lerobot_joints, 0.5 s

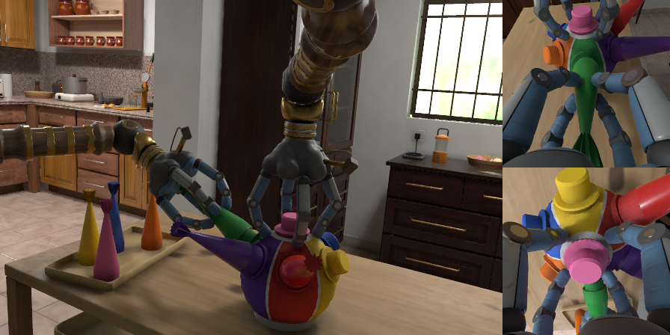R joints 11 67 -99 71 70 -75 -95, 701 58 181, 0 0 -100, -93 36 0, 80, tips 0 -50 178, 49 0 179, 0 50 179, -50 0 179. L joints -56 -18 63 101 74 -66 57, 601 204 180, 50 -73 -47, -46 -68 57, 31, tips 0 24 178, 25 0 179, 0 -26 179, -25 0 179. Torso joints 592. Camera 228 -653 466, 46 87 -19, 89 -46 6
{"right_j1.pos": 11.3, "right_j2.pos": 66.9, "right_j3.pos": -98.9, "right_j4.pos": 70.9, "right_j5.pos": 70.1, "right_j6.pos": -74.7, "right_j7.pos": -95.0, "right_grip.pos": 41, "right_thumb_x.pos": 0.0, "right_thumb_y.pos": -49.6, "right_thumb_z.pos": 178.4, "right_index_x.pos": 49.5, "right_index_y.pos": -0.4, "right_index_z.pos": 178.8, "right_middle_x.pos": 0.1, "right_middle_y.pos": 49.8, "right_middle_z.pos": 178.8, "right_ring_x.pos": -49.8, "right_ring_y.pos": -0.4, "right_ring_z.pos": 179.0, "left_j1.pos": -56.3, "left_j2.pos": -17.7, "left_j3.pos": 63.4, "left_j4.pos": 100.6, "left_j5.pos": 73.6, "left_j6.pos": -65.8, "left_j7.pos": 56.8, "left_grip.pos": 16, "left_thumb_x.pos": 0.0, "left_thumb_y.pos": 24.5, "left_thumb_z.pos": 178.4, "left_index_x.pos": 25.1, "left_index_y.pos": -0.2, "left_index_z.pos": 178.9, "left_middle_x.pos": -0.3, "left_middle_y.pos": -26.0, "left_middle_z.pos": 178.7, "left_ring_x.pos": -25.0, "left_ring_y.pos": -0.2, "left_ring_z.pos": 178.6, "t1.pos": 591.9}

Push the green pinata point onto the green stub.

{"right_j1.pos": 10.4, "right_j2.pos": 66.0, "right_j3.pos": -98.9, "right_j4.pos": 69.2, "right_j5.pos": 69.8, "right_j6.pos": -73.9, "right_j7.pos": -95.6, "right_grip.pos": 41, "right_thumb_x.pos": 0.0, "right_thumb_y.pos": -49.8, "right_thumb_z.pos": 178.5, "right_index_x.pos": 49.6, "right_index_y.pos": -0.4, "right_index_z.pos": 178.9, "right_middle_x.pos": 0.0, "right_middle_y.pos": 49.8, "right_middle_z.pos": 179.0, "right_ring_x.pos": -48.9, "right_ring_y.pos": 0.8, "right_ring_z.pos": 178.8, "left_j1.pos": -57.9, "left_j2.pos": -14.8, "left_j3.pos": 64.1, "left_j4.pos": 98.2, "left_j5.pos": 71.3, "left_j6.pos": -65.3, "left_j7.pos": 56.2, "left_grip.pos": 8, "left_thumb_x.pos": 0.0, "left_thumb_y.pos": 12.4, "left_thumb_z.pos": 172.4, "left_index_x.pos": 5.3, "left_index_y.pos": -1.0, "left_index_z.pos": 168.4, "left_middle_x.pos": -0.2, "left_middle_y.pos": -7.9, "left_middle_z.pos": 169.4, "left_ring_x.pos": -5.5, "left_ring_y.pos": 0.1, "left_ring_z.pos": 168.4, "t1.pos": 591.3}
